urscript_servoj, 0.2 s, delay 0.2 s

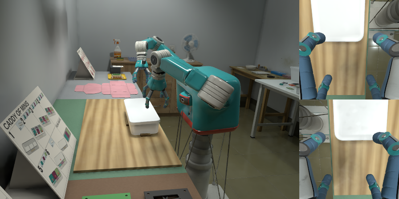R joints 124 78 -90 122 129 -71 109, 368 -169 982, 0 30 -95, 72 -66 -21, 100, tips 0 -57 123, 57 0 123, 0 56 123, -57 0 123. L joints 94 86 -55 123 -55 87 -69, 359 238 984, 1 -30 -95, -69 -70 21, 100, tips 0 57 123, 57 0 123, 0 -56 123, -56 0 123. Torso joints 284. Base. Camera 569 1295 1323, -17 -94 -30, -99 16 5
servoj([2.1652, 1.3530, -1.5655, 2.1222, 2.2511, -1.2458, 1.9107]) # right
rq_move(54) # right
set_thumb([0.000, -0.057, 0.123]) # right
set_index([0.057, 0.000, 0.123]) # right
set_middle([0.000, 0.056, 0.123]) # right
set_ring([-0.057, 0.000, 0.123]) # right
servoj([1.6469, 1.5063, -0.9603, 2.1486, -0.9611, 1.5174, -1.2065]) # left
rq_move(53) # left
set_thumb([0.000, 0.057, 0.123]) # left
set_index([0.057, 0.000, 0.123]) # left
set_middle([0.000, -0.056, 0.123]) # left
set_ring([-0.056, 0.000, 0.123]) # left
set_torso([0.284])
set_base([0.000, 0.000, 0.0000])

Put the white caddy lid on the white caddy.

halt
